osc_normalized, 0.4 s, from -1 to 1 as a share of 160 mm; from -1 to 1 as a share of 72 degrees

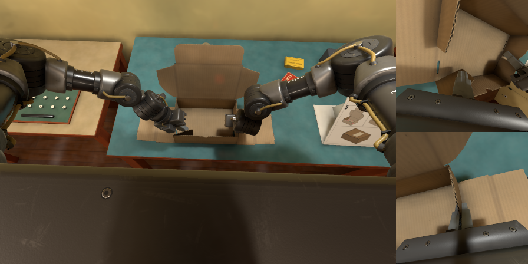R 483 -143 28, 48 0 -87, 0 -100 0, 2. L 422 65 54, 2 -50 -87, -1 -87 50, 0. Base. Camera 108 2 746, 40 1 -92, 3 -100 0

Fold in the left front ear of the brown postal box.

[0.000, 0.000, 0.000, 0.000, 0.000, 0.000, 0.99, 0.136, 0.326, 0.000, 0.001, -0.047, 0.029, 1.00, 0.000, 0.000, 0.000]
